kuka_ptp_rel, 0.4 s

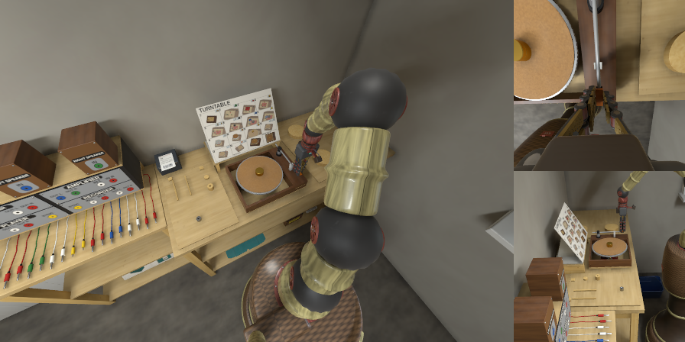R joints 32 13 25 102 4 41 -37, 474 -266 146, 0 5 -100, 3 -100 -5, 15. Torso joints 277. Base. Camera 44 160 900, 54 -24 -80, -41 -91 0

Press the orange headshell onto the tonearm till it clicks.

PTP_REL {A1 11.86, A2 6.26, A3 0.47, A4 -5.26, A5 25.64, A6 13.07, A7 -21.25}
GRIP(40.0)
